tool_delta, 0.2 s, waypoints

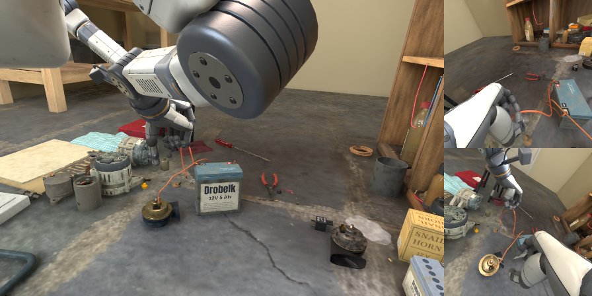R -121 238 537, -12 99 8, 46 -2 89, 17, tips 15 24 124, 15 69 125, 7 44 74, -10 41 66, -21 39 59. L -105 261 759, 22 93 -28, -79 1 -61, 0, tips 18 -37 106, 20 -51 107, 7 -45 63, -10 -43 56, -22 -42 51. Camera 441, 1 37 93, 100 -4 0

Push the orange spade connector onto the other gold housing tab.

R500500500500500500499t500500500i500500500m500500500r500500500l500500499 L504501498500502499501t501494497i501505497m500500501r500500500l501500500
